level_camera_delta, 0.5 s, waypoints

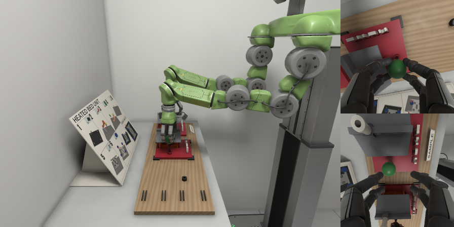R 9 426 1211, 0 100 0, 100 0 -1, 59, tips 18 -38 147, 18 37 147, -18 38 147, -18 -38 147. L -8 464 957, 0 100 0, -28 0 -96, 22, tips 19 19 145, 18 -19 145, -18 -19 145, -18 18 146. Base. Camera 582, 0 33 95, 100 1 0

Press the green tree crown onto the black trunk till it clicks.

R500500500500500500501t500500500i500500500m500500500r500500500 L500513500499500500486t500488496i500519493m500519493r500480492 B500500500
